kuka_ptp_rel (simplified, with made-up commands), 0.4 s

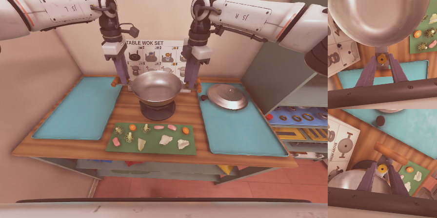R joints 104 18 -97 65 -77 93 -59, 565 -115 185, 0 0 -100, -96 -27 0, 35. L joints 110 19 -114 55 -65 88 121, 595 185 185, -1 2 -100, -100 2 1, 35. Torso joints 379. Base. Head 0 50. Camera 147 0 494, 64 0 -77, 0 -100 0

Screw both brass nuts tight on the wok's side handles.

R: GRIP(0.1)
L: PTP_REL {A1 0.04, A2 0.08, A3 0.02, A4 0.15, A5 -0.08, A6 -0.06, A7 -0.17}
L: GRIP(2.9)
